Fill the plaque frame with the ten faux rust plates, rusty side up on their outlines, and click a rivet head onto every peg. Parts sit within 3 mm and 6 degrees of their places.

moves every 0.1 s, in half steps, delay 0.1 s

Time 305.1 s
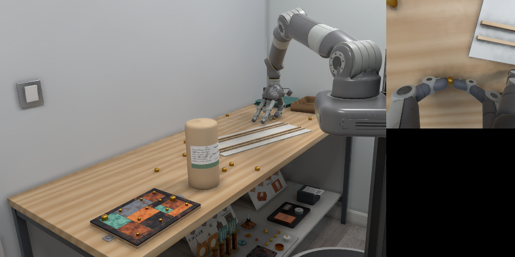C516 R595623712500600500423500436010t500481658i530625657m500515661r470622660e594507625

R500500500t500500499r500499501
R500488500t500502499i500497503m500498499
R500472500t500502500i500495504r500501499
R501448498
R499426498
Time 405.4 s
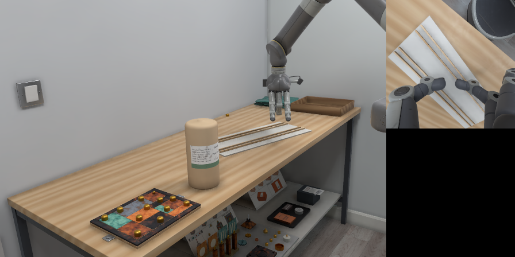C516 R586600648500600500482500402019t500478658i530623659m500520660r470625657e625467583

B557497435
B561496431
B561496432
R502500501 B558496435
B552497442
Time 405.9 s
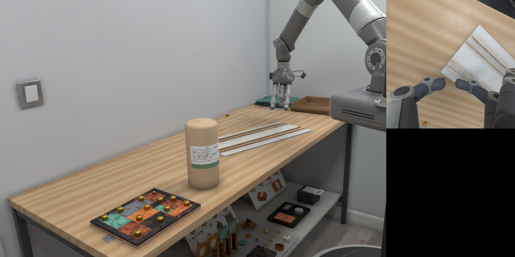C516 R602600689500600500460500408019t500478658i530623659m500520660r470625657e626468613

B543498452
B533498464
R499498498 B519499478
hold
R495496495502498501500
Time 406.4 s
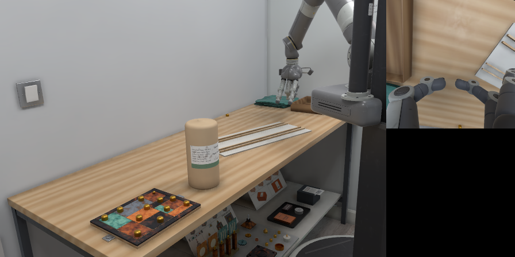C516 R617600712500600499448499415019t500478658i530623659m500520660r470625657e631468637

hold
hold
hold
hold
hold
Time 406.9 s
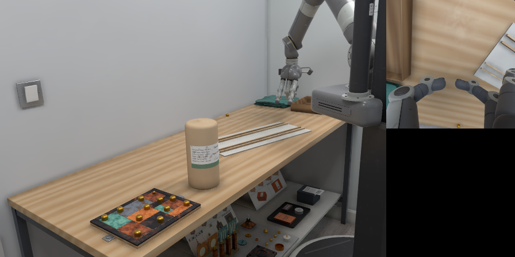C516 R616600711500600500449500414019t500478658i530623659m500520660r470625657e630467636

hold
R484500506499500502500
R463500513501500504500
R437500524502500509500
R414500532503500513500
R396500539502500515500
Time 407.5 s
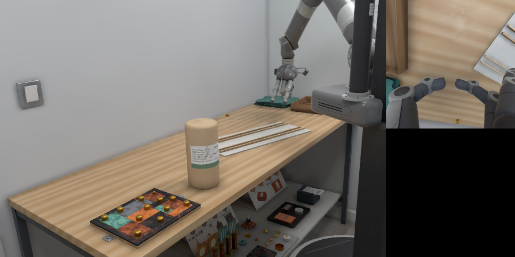C516 R605600715495600501449498414019t500478658i530623659m500520660r470625657e628471639

R386500543503500518500
R379500545503500518500
R379500545503500518500
R379502545505500518500
R380502543505500520500
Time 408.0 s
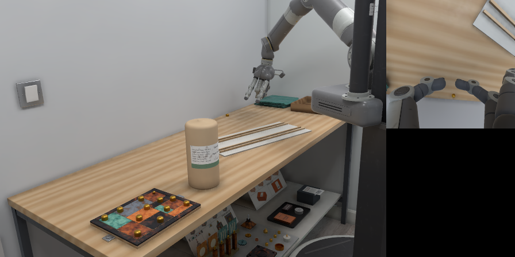C516 R576600726481598502449492414019t500478658i530623659m500520660r470625657e622482646

R384504542505502520500e462564525
R391512542503502518500
R404528538504500516500
R423544530504500514500
R448558523504500509500
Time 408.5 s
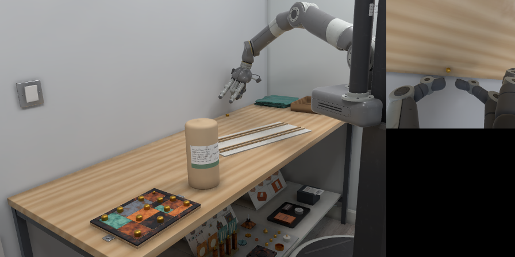C516 R545603737466594504450486414019t500478658i530623659m500520660r470625657e611502652

R467562514502500507500
R486556506
R497542503
R499522502
R501506502502500501500
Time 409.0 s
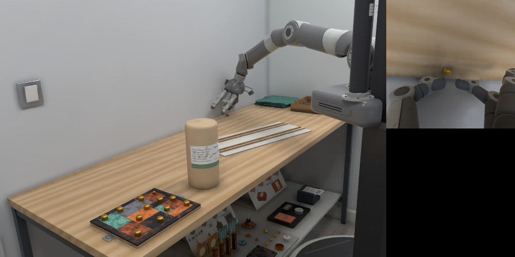C516 R537617740462592505451485414019t500478658i530623659m500520660r470625657e607518655

R502500501
hold
hold
hold
R502510499
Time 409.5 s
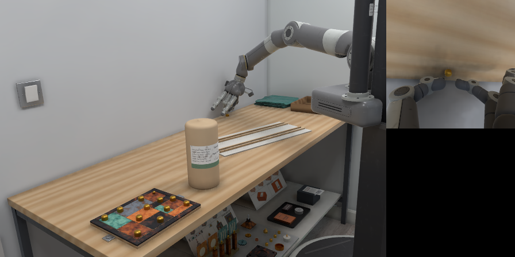C516 R537618740462592506451485414019t500478658i530623659m500520660r470625657e607518656

R504520499
R504524501
R502520501500502500500t500504500i500502498m500496500
R500514500t500505500m500495500
Rm500495500
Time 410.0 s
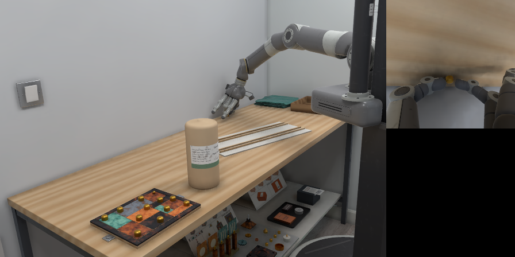C516 R537623740462592506450485414016t500479658i530622659m500518660r470625657e608521656

R500502500t500504500m500495500
Rt500503500m500495500
Rt500499500i500502498m500498499r500498501
Rt500499499i500500499m500498498r500497503
R500500500i500499500r500495504
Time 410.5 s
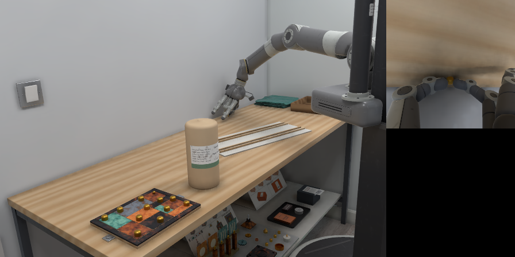C516 R537623740462592506450485414010t500482658i530621660m500515661r470623658e607521656

R500488500r500494505
R499472498t500502500i500502498m500498499r500497503
R494450486
R483436470
R467438439
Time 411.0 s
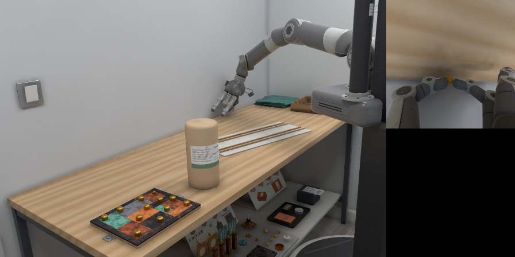C516 R536616738462592506450485415010t500481658i530615665m500515660r470617664e608516655

R451454409r500502498
R441474392t500501499
R438490387e466432451
R439498385e462444450
R439500385e464454450
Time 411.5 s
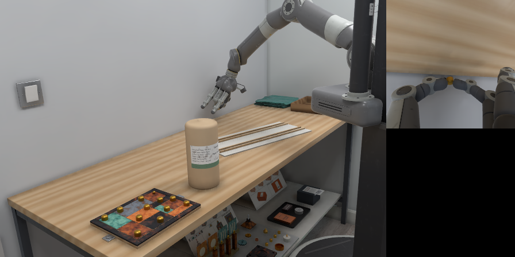C516 R520607709462592507450485415010t500481658i530615665m500515660r470615665e601490642

R439500385e462462450
R438498387e461466447
R438498387
R439500385
R439500385
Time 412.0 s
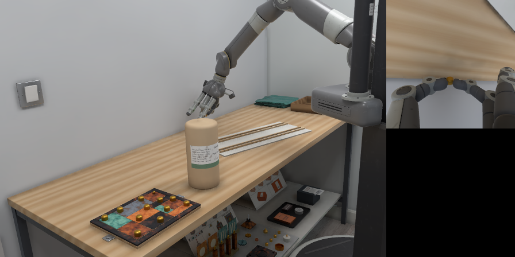C516 R503607677462592506450485415010t500481658i530615665m500515660r470615665e590481627

R439500385
R439500385
R438500387
R440500388
R441498386500498500500e454498421
